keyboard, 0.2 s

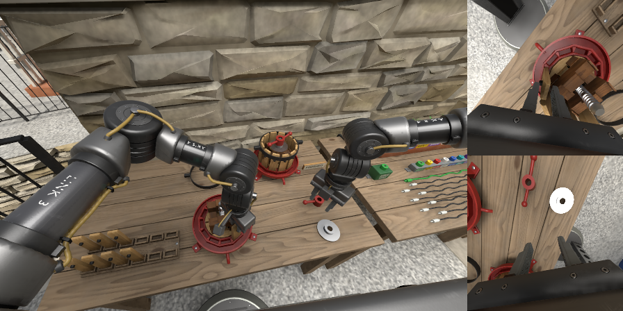R 306 566 308, -1 100 -1, 65 0 -76, 50. L 11 601 242, -1 100 -1, -65 0 76, 24. Base. Camera 777, 0 73 69, 100 0 0

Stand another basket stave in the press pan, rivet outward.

L> a12 r24 s2 e1
